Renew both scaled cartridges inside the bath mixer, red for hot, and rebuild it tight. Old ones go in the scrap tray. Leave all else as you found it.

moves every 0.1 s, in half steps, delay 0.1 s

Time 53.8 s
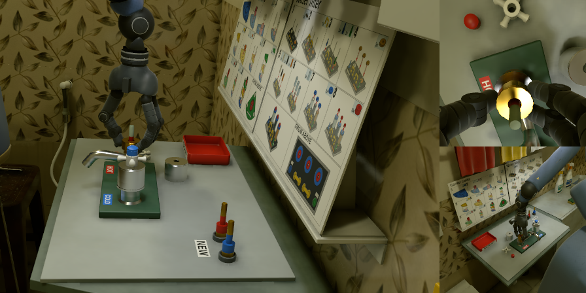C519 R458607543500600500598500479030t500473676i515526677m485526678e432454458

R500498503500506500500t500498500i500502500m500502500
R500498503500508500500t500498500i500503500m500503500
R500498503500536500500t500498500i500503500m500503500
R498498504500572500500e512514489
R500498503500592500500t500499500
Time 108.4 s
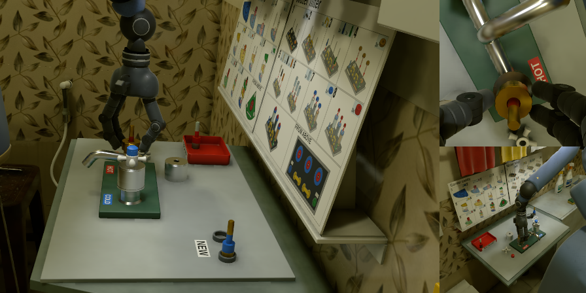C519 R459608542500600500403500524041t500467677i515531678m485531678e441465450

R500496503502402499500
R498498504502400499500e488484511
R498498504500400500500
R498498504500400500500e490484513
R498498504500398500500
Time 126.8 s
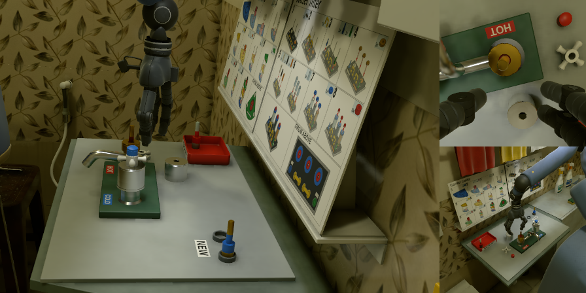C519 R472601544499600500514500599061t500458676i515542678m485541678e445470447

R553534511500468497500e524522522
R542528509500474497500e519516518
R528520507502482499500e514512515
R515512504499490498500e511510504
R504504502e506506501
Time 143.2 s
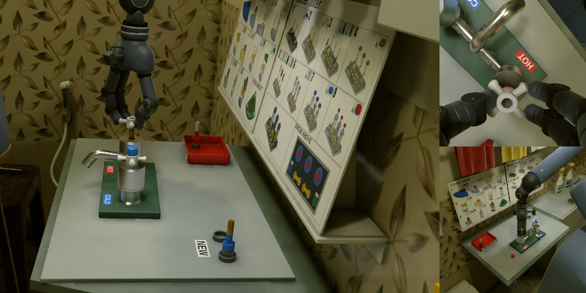C519 R457594543500600500420500560030t500473676i515526678m485525678e431456448

R497526502
R497524502
R497518502
R498512501
R498506501i500489497m500491498
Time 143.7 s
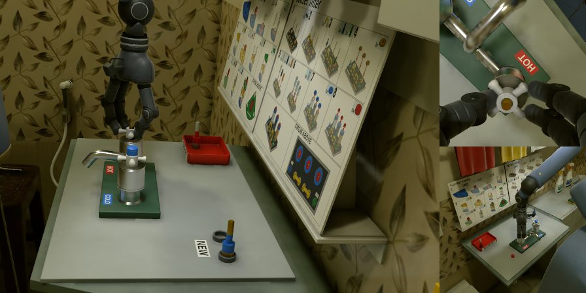C519 R457600543500600500420500560030t500473676i515526678m485525678e435460449

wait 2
Rt500510497i500492498m500493498
Rt500503499i500497499m500497499
Rt500499500i500501500m500501500
Rt500498500i500502500m500502500
Rt500497500i500503500m500503500
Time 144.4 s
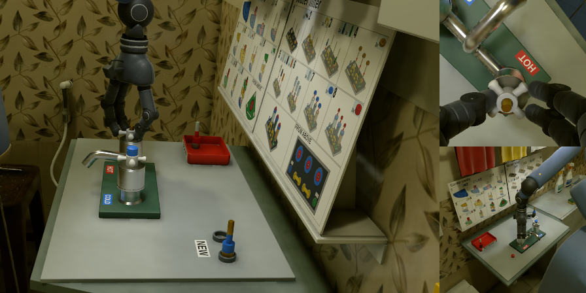C519 R457600543500600500420500560032t500471676i515527678m485526678e436460449

Rt500496500i500504500m500504500
Rt500495500i500505500m500505500
Rt500497500
Ri500502500
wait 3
R500494503
R500480503
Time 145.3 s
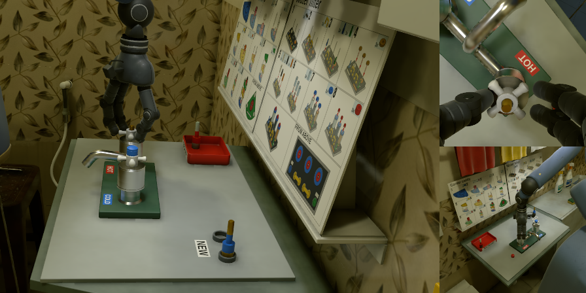C519 R457600543500600500420500560043t500466676i515532678m485532678e436460449

R498462504t500504500i500496500m500495500e478482494
R496448505500504500500t500505500i500495500m500494500e470476493
R493442510500510500500i500495500e471476494
R487448527500520500500t500501500i500499500m500499500e482482506
R481460544500528500500t500504499i500497499m500496499e494488522
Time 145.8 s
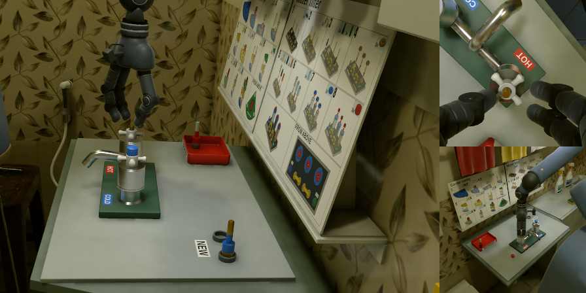C519 R457591544500600500422500563035t500470676i515528678m485527678e430455448

R474476559500534500500t500502500i500498500m500499500e507498537
R472492566500536500500t500505499i500496499m500496499e519506543
R471512564501538502500t500509498i500493499m500493498e530514547
R473530560501538502500t500501500i500499500m500499500
R477548550501536502500t500497501i500501501m500502501
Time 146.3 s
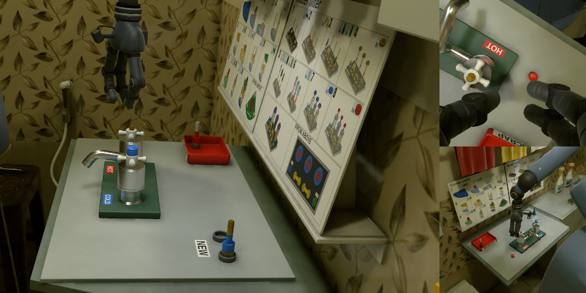C519 R451586558500600500445500583026t500475675i515524677m485523677e432454458

R481560539503536500500t500495502
R486566525503536500500t500497501e547544527
R491570514502536499500i500501500e545544524
R494568509502530499500m500501500e542544519
R496562505502522499500
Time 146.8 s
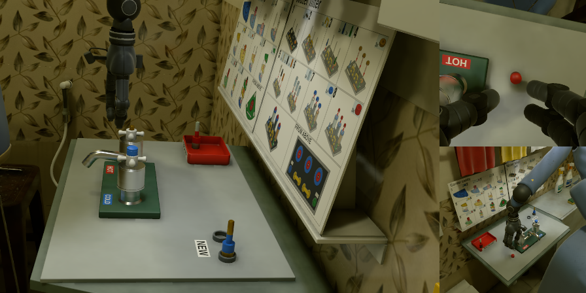C519 R447602567499600502476498597029t500473677i515525678m485525678e444464468

R497552502
R497542502
R497524502500500500500
hold
R498498501
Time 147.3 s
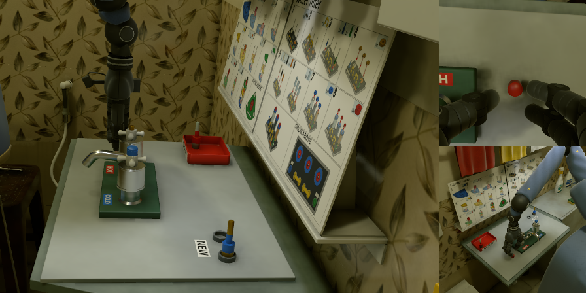C519 R446615568500600502485498599030t500473677i515525678m485526678e452472472

hold
R500500503
R500510503
R500522503
R498532501e516520511
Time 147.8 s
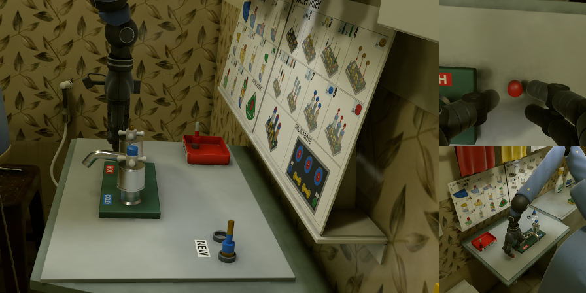C519 R446616568500600502485498599030t500473677i515525678m485526678e452473472

R498536501t500504500i500496500m500495500e517520512
R497528502t500504499i500497499m500497499e514518509
R497518502t500513496i500491497m500490497e511516504
R498508501t500503499i500498499m500497499e507510500
Rt500512496i500492498m500491497e506508498
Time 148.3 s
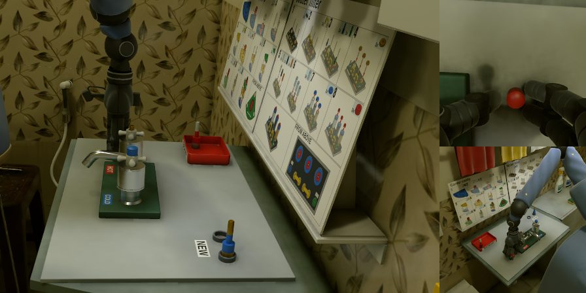C519 R446624568500600502485498599022t500477676i515522677m485521677e455477475

Rt500515495i500489497m500489497
Rt500522490i500483494m500483493
Rt500521491i500483494m500484494
Rt500521490i500482493m500483493
Rm500484494
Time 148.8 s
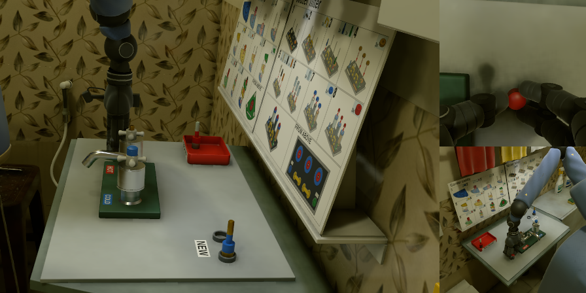C519 R446624568500600502485498599008t500485673i515516676m485515675e456477476

hold
hold
R498488501
R498472501
R500448500500494500500e476470478
R502428499500486500500e464456472
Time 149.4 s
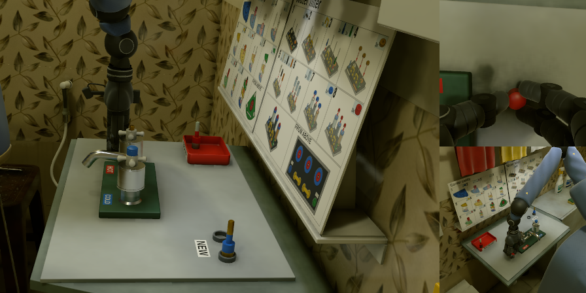C519 R446621567500600502485498599008t500485673i515516676m485514676e455476474

R507410492500480500500e454448462
R514402485500478500500e450448453
R523406473498478501500e448452444
R530416460498478501500e450462440
R537434450498480501500e456472438
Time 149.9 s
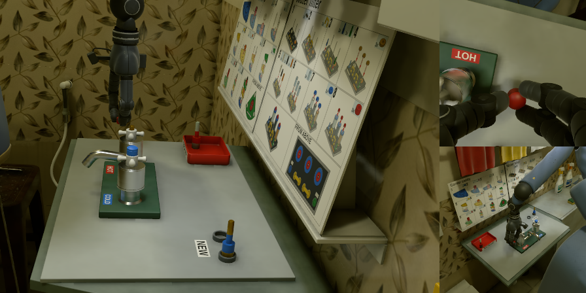C519 R450597562499600502467498594008t500485673i515516676m485514676e442463463

R544452442500480500500e465482439
R546476438500482500500e477492445
R544494442498484501500e487502455
R532508456498486501500e496508471
R520514473499490498500
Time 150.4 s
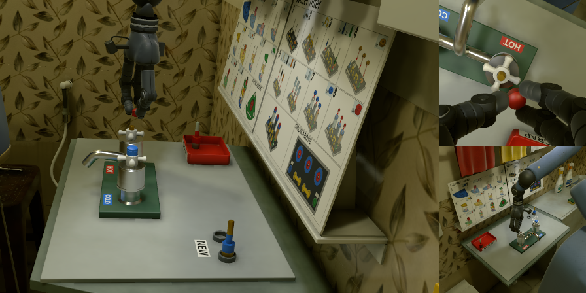C519 R462590547498600503451497587008t500485673i515516676m485514676e434458448

R507508490
hold
hold
R490500497
R481500492
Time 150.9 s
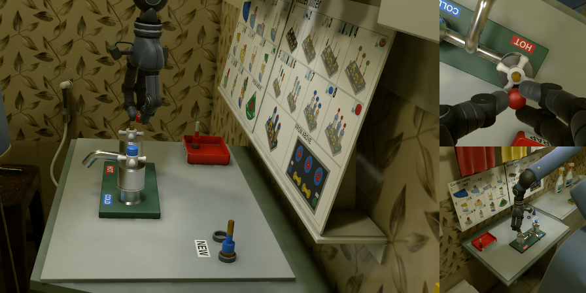C519 R464591544499600502449497586008t500485673i515516676m485514676e434459446

R477498490
R481498492
R486500495
R492502499
R497504502
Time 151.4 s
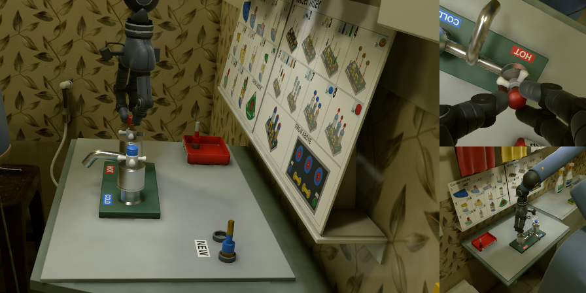C519 R459592541499600502449498586008t500485673i515516676m485514676e432459443

R500506503t500520491i500482493m500483493
R498506501
R497504502
R497504502
R498506501
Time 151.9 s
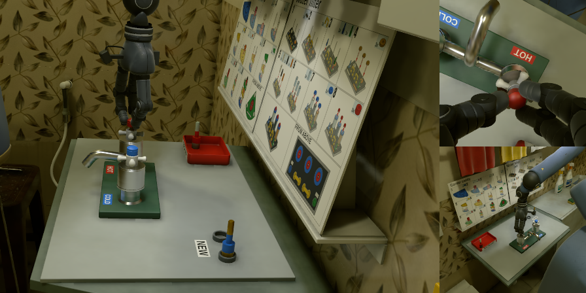C519 R459593542499600502449498586008t500485674i515516676m485514676e433460443

hold
hold
hold
R498500501t500525487i500478490m500479491
R500504503t500526486i500477489m500478490
R500508503t500527486i500475489m500477490
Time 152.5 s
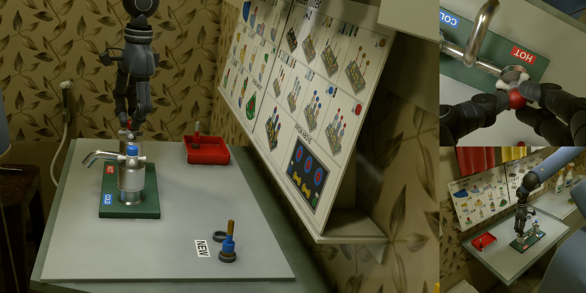C519 R459595541499600502449497586007t500485674i515516676m485514676e434461443

R498510501
R497510502
R497514502
R498518501
R498520501t500528485i500477490e510506507
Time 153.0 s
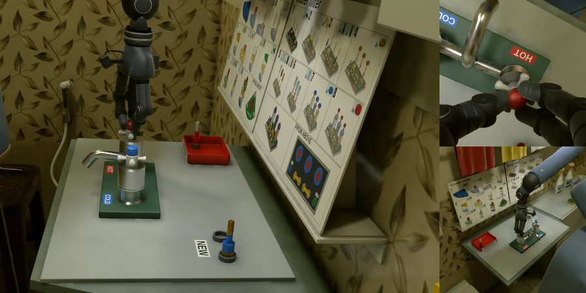C519 R459596542499600503449497586006t500485674i515515676m485514676e435462443

R498522501
hold
R500498503500500500500
hold
hold
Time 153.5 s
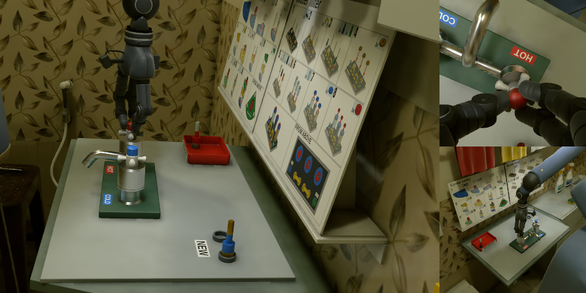C519 R460596541499600503449497586006t500486674i515516676m485513676e435461443

hold
hold
hold
R498498501
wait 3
Rt500526486i500477490m500479490
Rt500513494i500489496m500489496
R498500504497500500500t500499500i500500501m500500501
R498502504t500498500i500501500m500502500
Rt500498500i500503500m500503500
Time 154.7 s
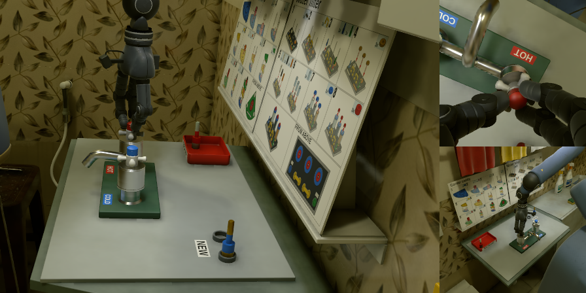C519 R459595541499600503449497586008t500485674i515517677m485514677e435461443

R498502501t500498500i500504500m500504500
Rt500494501i500506501m500508501
Rt500491502i500507501m500510501
Rt500493502m500510501
Rm500504501
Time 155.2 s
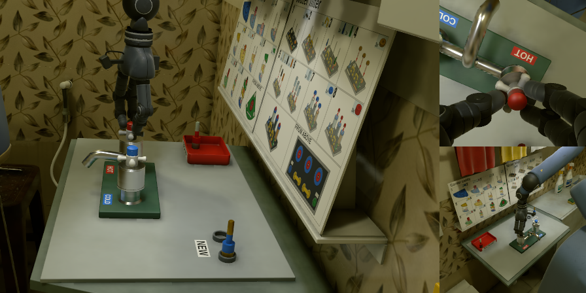C519 R459596541499600502449498586021t500478675i515523678m485522677e435461443

Rt500498501i500501500
hold
hold
R498488501t500499500
R498474501
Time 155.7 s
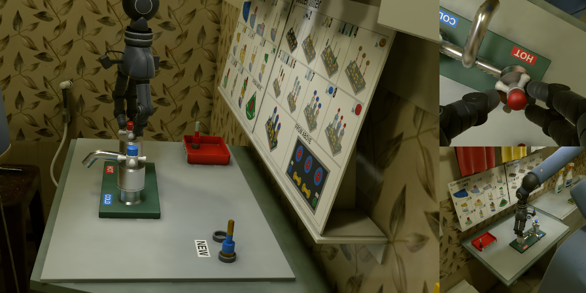C519 R459596541499600502449498586029t500474677i515526678m485526678e435461443

R499464498500502500500
R500460493500504500500
R502464479500508500500e473490470
R505474459500514500500e472496456
R505486436501520502500e472504439
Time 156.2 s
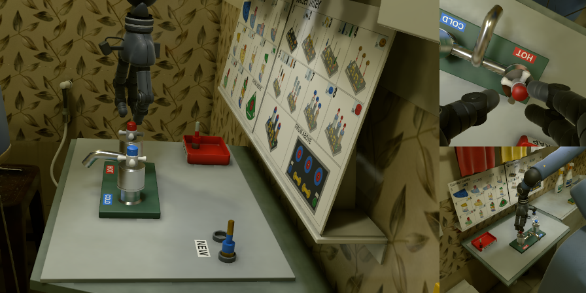C519 R460588539499600502451498587030t500473676i515526678m485526678e429458439

R509492418501524502500e470512423
R510498410500524500500e466518418
R511502407500526500500e465522419
R510504413500524500500e467522425
R509504421498522501500e469522435
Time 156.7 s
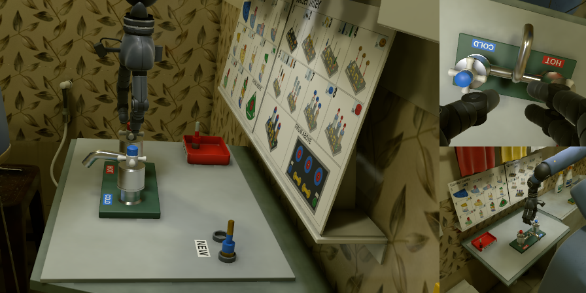C519 R463587517499600504471496596030t500473676i515526678m485526678e420461419

R506506438497518500500e477520452
R503506458497514500500e484514465
R500504477e492508479
R500500493e498504491
Re500502497
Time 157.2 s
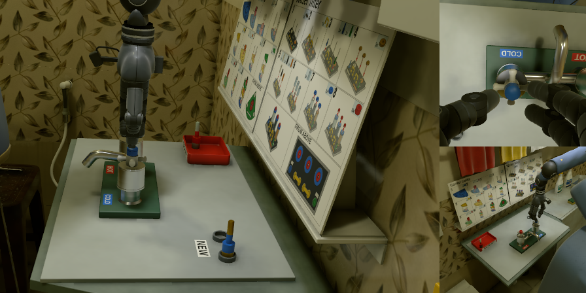C519 R464588502499600504485496599030t500473676i515526678m485526678e415465407

R500498503500502500500
hold
hold
R497494502499494498500
R498488504499488498500
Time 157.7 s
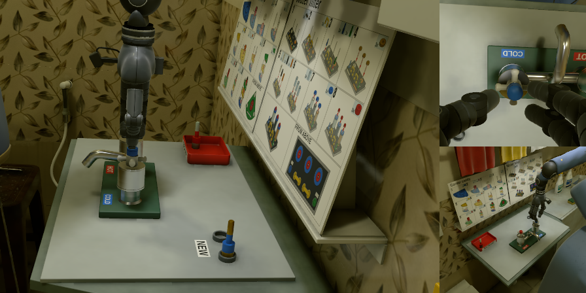C519 R465588502499600504486496599030t500473676i515526678m485526678e415465407

R501482504500480500500
R502480503500472500500
R502492503500466500500e496492505
R501512502500462500500e508498507
R500528503500466500500e518510504
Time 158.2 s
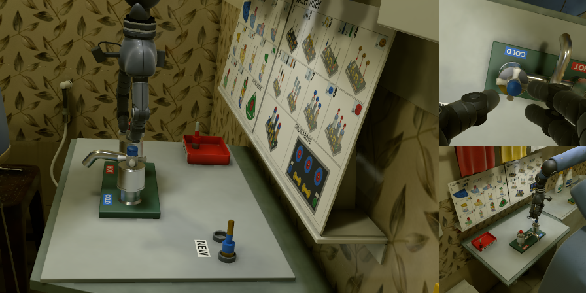C519 R465586502499600504466496594030t500473676i515526678m485526678e413463408

R500538503500476500500t500501500m500499500e523518500
R498538501500486500500t500505500i500495500m500495500e522520499
R497530502e518518497
R497518502
Rt500503499i500498499m500497499
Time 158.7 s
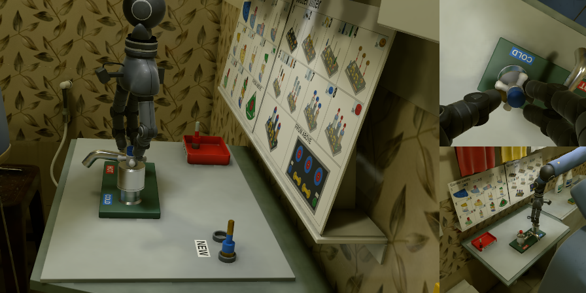C519 R465595502497600503448496585023t500476676i515523678m485522678e418466409

Rt500508497i500494498m500493498
Rt500501500i500500501m500499500
Rt500503501i500497501m500496501
Rt500496502i500498501m500502501
Ri500495500
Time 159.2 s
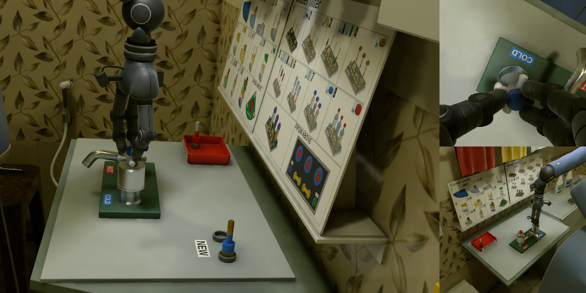C519 R465596502498600504448496585016t500481676i515520678m485519678e419467409

Ri500495500
Rt500508498i500495498m500493498
Rt500522491i500485494m500483494
Rt500533483i500476488m500474489
Rt500531482i500474487m500474488
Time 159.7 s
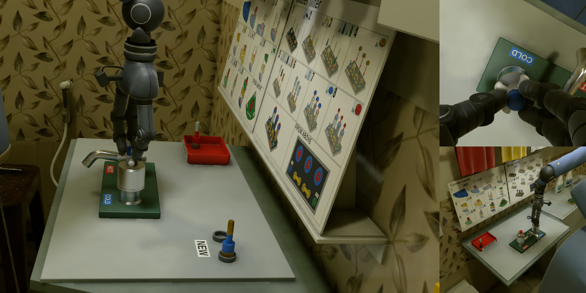C519 R465596502498600504448496585010t500483676i515515678m485516678e419467409

Rt500526486i500478490m500477490
Rt500521490i500482492m500481492
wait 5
R498494504
hold
hold
Rt500527486i500479490m500478490
R498492501t500530484i500476489m500475489
Rt500531482i500475488m500474487
hold
R498490504t500530483
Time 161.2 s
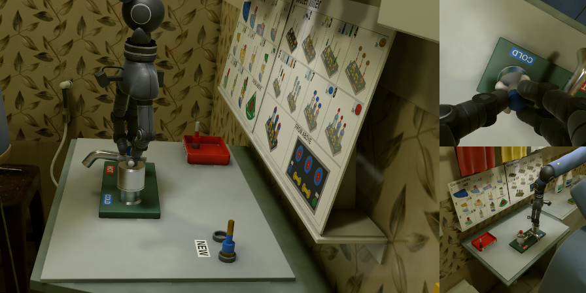C519 R465596502498600504448496585007t500485675i515514677m485515677e419467409

hold
R498486501
R500482500
R499474496500502500500t500525487i500479490m500477490
R501472484500506500500t500520490i500483492m500481492
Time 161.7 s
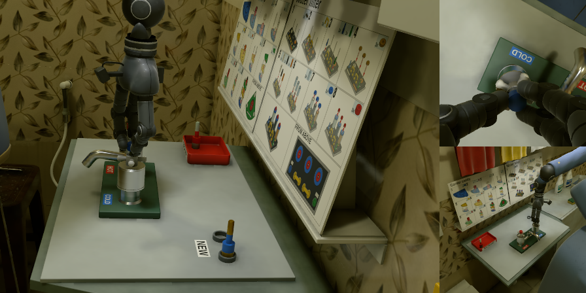C519 R466593502498600504448496585006t500485675i515514677m485515677e417466409

R504480462500510500500i500483493e471500471
R506496441498514501500e469510458
R508516427498518501500e473526447
R508538424499520498500e483540443
R509562431499522498500e498548447
